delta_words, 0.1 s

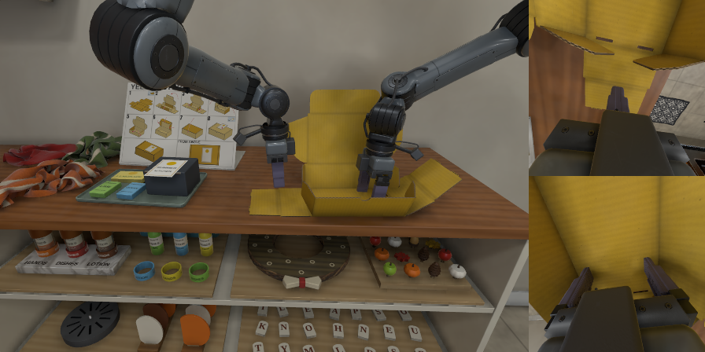R 276 368 674, -6 100 0, 0 0 100, 94. L 36 324 675, 9 100 1, 0 1 -100, 0. Base. Camera 383, 0 41 91, 100 1 0

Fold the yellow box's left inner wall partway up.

R down 10 tipleft 1 open 1 L left 1 open 40 B500500500
